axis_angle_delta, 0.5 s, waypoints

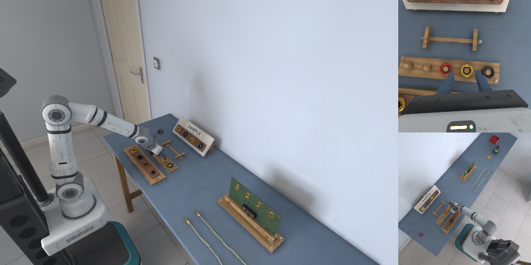R 529 -62 59, 47 8 -88, 16 -99 0, 50. Base. Camera 80 -942 883, 53 64 -56, 78 -63 2

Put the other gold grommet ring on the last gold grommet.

position: 1.9 -0.2 -1.8
base: 0.0 0.0 0.0
